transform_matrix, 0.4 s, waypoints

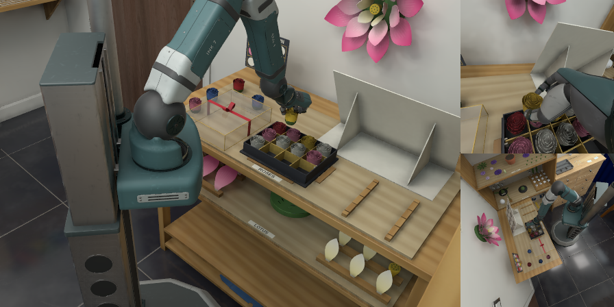R 489 357 135, 0 52 -85, 100 3 2, 25, tips 15 20 124, 15 74 125, 6 44 68. Base. Camera 67 -822 859, 15 79 -59, 99 -15 5
matrix: -0.037 0.999 -0.005 0.489 0.852 0.034 0.522 0.357 0.522 0.015 -0.853 0.135; gripper: 0.025; thumb: 0.015 0.020 0.124; index: 0.015 0.074 0.125; middle: 0.006 0.044 0.068
base: 0.000 0.000 0.000

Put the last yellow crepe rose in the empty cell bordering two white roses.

matrix: 0.021 1.000 0.021 0.414 0.854 -0.029 0.520 0.267 0.520 0.007 -0.854 0.128; gripper: 0.010; thumb: 0.015 0.023 0.124; index: 0.016 0.072 0.125; middle: 0.006 0.044 0.069
